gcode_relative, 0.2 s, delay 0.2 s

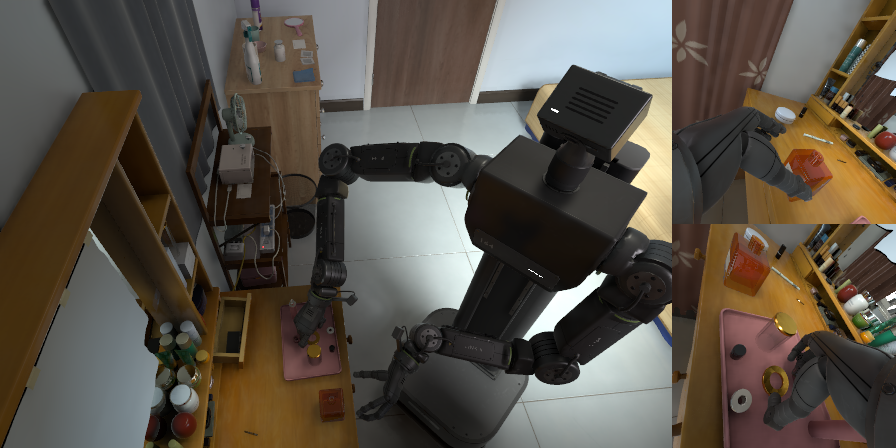R 461 -304 771, 0 0 -100, 99 14 0, 32, tips 13 9 91, 13 70 92, 5 37 63, -8 34 55, -18 33 50. L 505 -96 841, 69 -60 -41, -66 -75 -1, 76, tips 13 6 105, 17 -81 107, 3 -84 105, -10 -85 102, -24 -85 88. Base. Camera 771 92 1805, -47 -46 -75, -70 72 0

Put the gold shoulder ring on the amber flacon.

T1 G91 G1 X0.2 Y-0.2 Z-3.4
T2 G91 G1 X15.1 Y-12.5 Z-14.9 A0.0 B0.0 C0.9 S71.8
T2 M100 (thumb) -0.1 -4.3 0.1
T2 M100 (middle) 0.0 3.3 0.0
T2 M100 (ring) 0.0 3.8 0.0
T2 M100 (little) 0.0 1.7 0.2
